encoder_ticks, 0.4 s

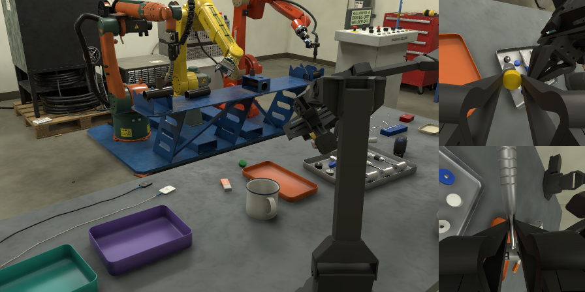R joints 41 32 72 49 73 5, 362 -10 141, -37 64 -67, -21 65 73, 7. L joints 46 12 98 36 32 170, 387 41 166, 23 -69 -69, -59 -66 46, 23. Camera -165 997 582, 64 -66 -39, -72 -70 1
2516,2415,2863,2611,2876,2104,7,2570,2185,3161,2460,2412,3979,23

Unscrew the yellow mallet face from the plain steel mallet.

2516,2415,2863,2611,2876,2104,0,2569,2176,3166,2457,2417,3981,13
